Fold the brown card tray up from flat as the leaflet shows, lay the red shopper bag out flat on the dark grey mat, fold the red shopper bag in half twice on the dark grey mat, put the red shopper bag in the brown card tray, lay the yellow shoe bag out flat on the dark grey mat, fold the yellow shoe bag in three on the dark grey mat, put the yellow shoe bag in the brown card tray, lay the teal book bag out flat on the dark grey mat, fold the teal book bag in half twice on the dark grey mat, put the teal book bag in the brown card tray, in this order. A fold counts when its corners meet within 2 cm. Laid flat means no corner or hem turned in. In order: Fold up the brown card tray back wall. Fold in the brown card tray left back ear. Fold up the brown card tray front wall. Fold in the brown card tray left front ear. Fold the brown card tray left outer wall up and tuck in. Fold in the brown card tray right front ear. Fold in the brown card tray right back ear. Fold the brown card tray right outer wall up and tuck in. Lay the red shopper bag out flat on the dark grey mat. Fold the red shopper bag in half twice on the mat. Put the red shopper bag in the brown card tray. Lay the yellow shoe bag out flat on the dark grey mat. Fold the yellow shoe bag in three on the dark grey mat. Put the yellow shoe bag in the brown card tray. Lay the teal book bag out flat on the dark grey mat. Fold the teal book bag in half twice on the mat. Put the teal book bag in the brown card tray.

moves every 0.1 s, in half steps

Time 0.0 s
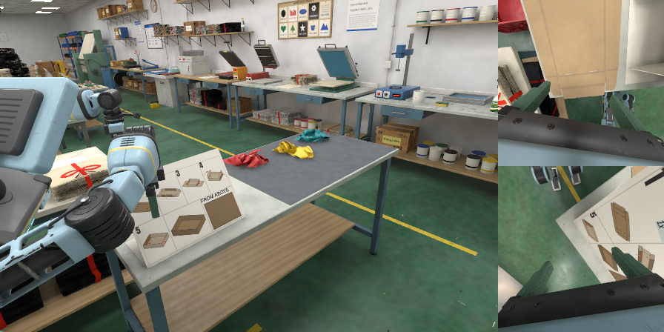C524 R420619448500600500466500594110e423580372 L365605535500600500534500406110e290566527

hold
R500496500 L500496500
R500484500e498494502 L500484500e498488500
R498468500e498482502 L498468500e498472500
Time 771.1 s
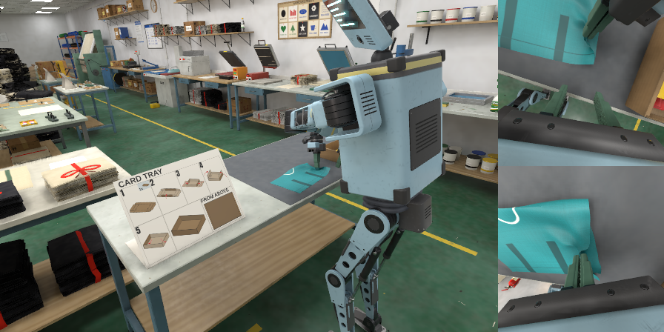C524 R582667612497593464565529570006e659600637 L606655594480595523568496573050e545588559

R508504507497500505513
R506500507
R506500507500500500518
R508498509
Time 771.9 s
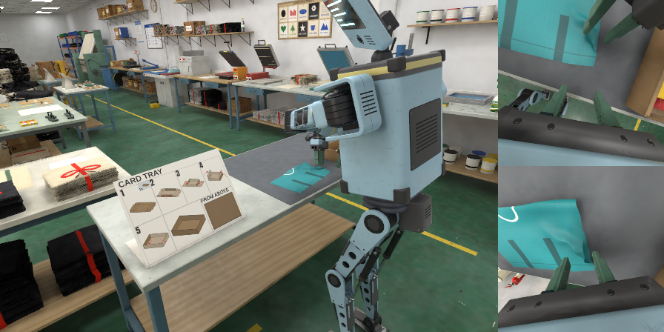C524 R585663615495593464564531570043e664596639 L606655594480595523568496573050e545588559

R484464522505500483504
R471478528507498474500
R460484533510498469504 L498500500
R456486536511496465500
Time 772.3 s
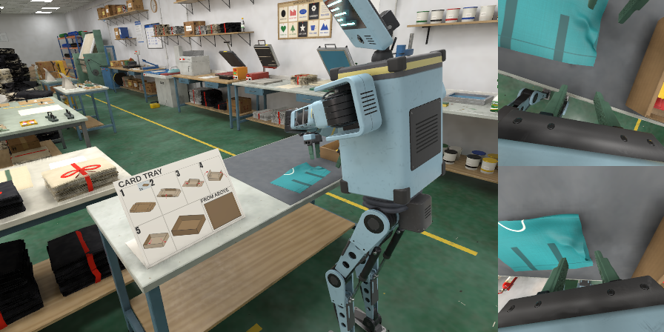C524 R579657621512594469568515572051e649592639 L606655594480595523568496573050e545588558

R458488535512496467500
R474492522508498480500
hold
hold
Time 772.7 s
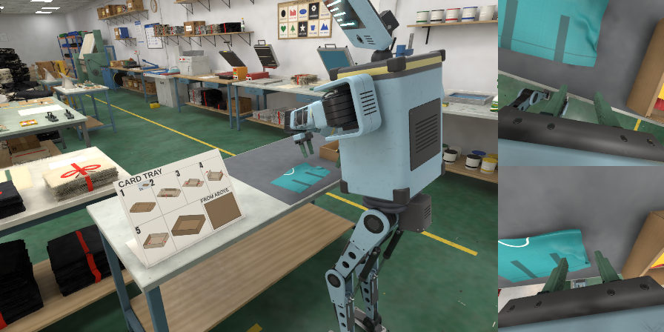C524 R573655626528593474568500573051e634589636 L606655594480595523568496573050e545588558

hold
L484512524493500497500
L469522545486498493500
L462526555482498492500
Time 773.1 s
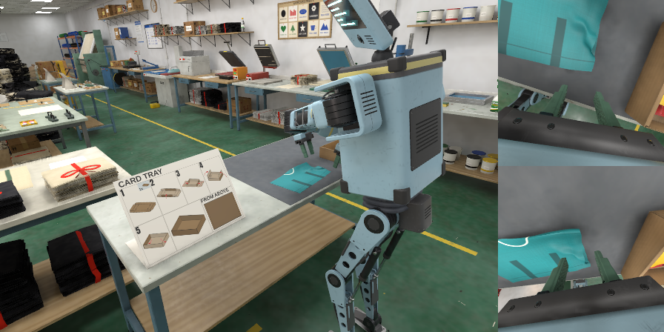C524 R574655626527593474568500573051e635589636 L603657598482597518568499573050e544588558

L464526554482498492497
L466524552484498491500
L467526550486498491500
L478532533491498494500
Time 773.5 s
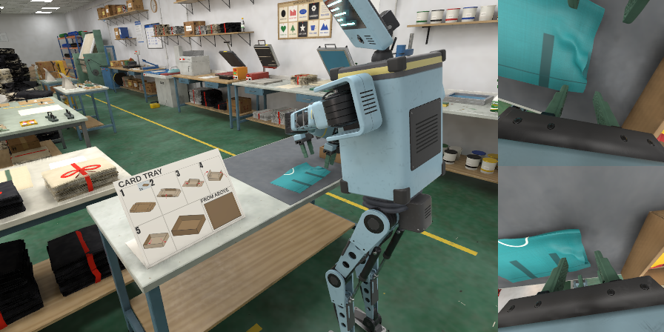C524 R574655626527593474568500573051e635589636 L595663610488599505567504574047e545589558

L491536514
L498530502
L500520500
L500510500
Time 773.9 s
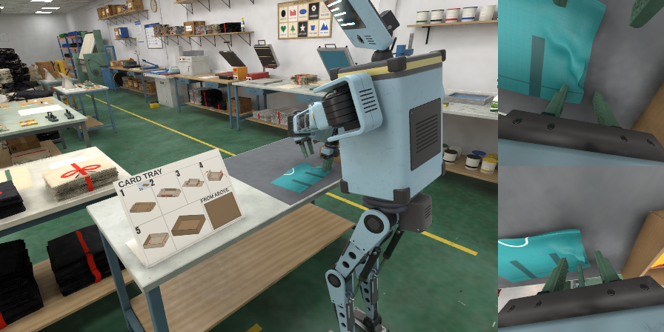C524 R574655626527593474568500573051e635589636 L594669612489599504566504575047e548592558

L500504500
hold
R500500500
L500504500498500500496
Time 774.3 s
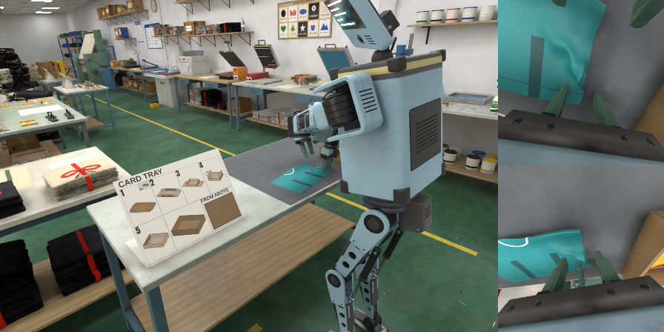C524 R574655626527593474568500573051e635589636 L594669612490599504567504575046e548592557

L497504496
L494504493498500502492
L492506491
L490504490496500503491
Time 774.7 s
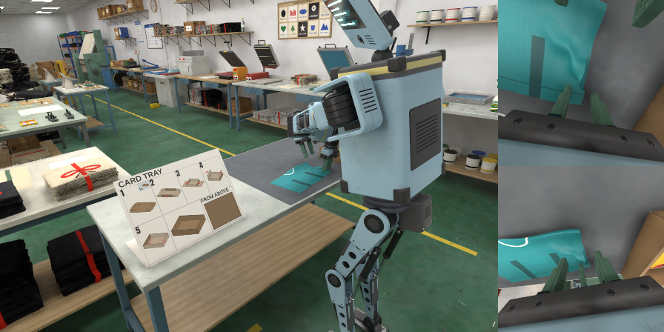C524 R574655626527593474568501573051e635589636 L593669612489599504567504574029e547592557

L487504486495500503500
L487504488495500505491
L487504488
L489504488497500505491
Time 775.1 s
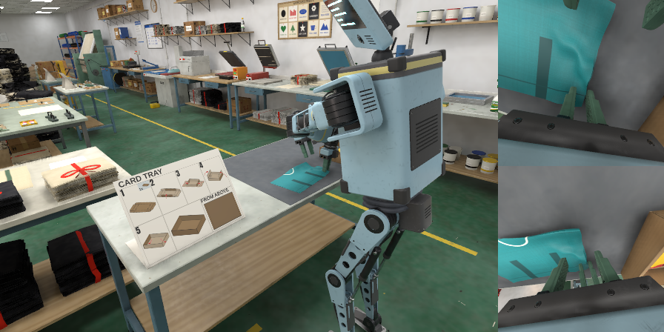C524 R574655626527593474568501573051e635589636 L592670610488599502566507574013e546592557

L489506488496500503491
L490506490496500503494
L490506490498500502494
L492508491
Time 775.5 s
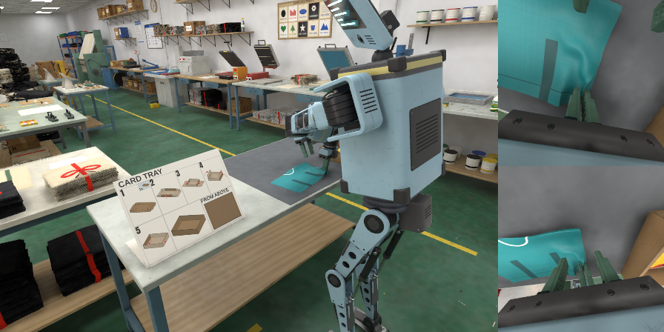C524 R574655626527593474568500573051e635589636 L590669609486599501567508574006e545592557

hold
L495504495
L495482495502500498490e480500494
L497460496507500492500
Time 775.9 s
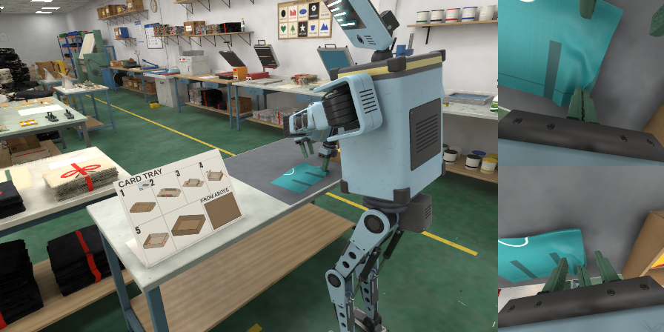C524 R574655626527593474568500573051e635589636 L590666608488599502567507574002e543592556

L500464500
hold
hold
hold
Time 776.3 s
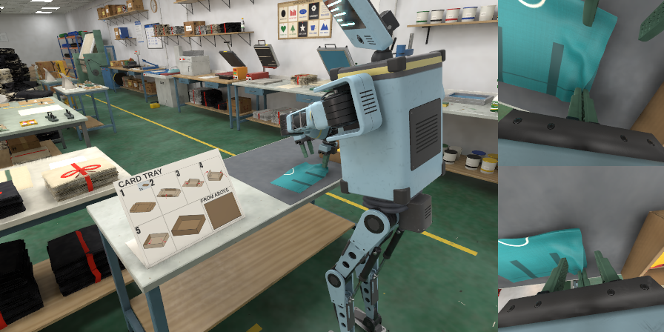C524 R574655626527593474568500573051e635589636 L590663608490599504567504574002e540590556

hold
R503512495 L498502500508500507500
R507524492498500502497 L496506503513500514500
R511530492496500503500 L497506505513500516500
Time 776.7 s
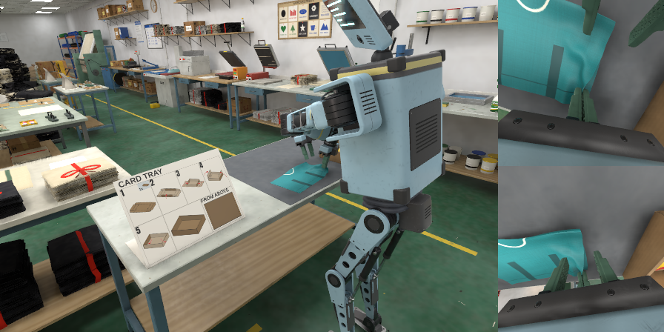C524 R575658625526593473568502573048e636591636 L589664608483598510566504575002e540590556

R509526494496500503500 L497506505513502514500
R505516497 L498504502508502509500
hold
hold
hold
